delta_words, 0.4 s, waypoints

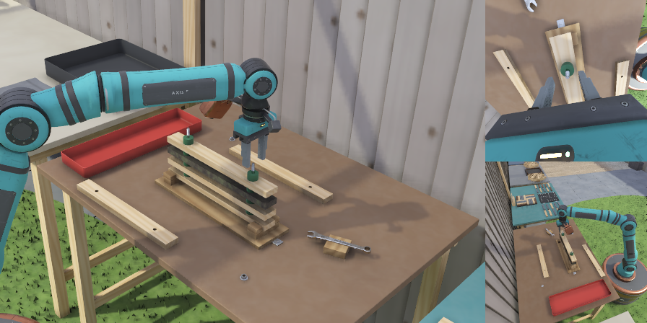R 54 835 1419, 1 100 0, -70 1 -71, 47. Camera 1052, 2 51 86, 100 -3 0

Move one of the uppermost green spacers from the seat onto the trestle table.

R left 1 down 41 near 3 tipaway 0
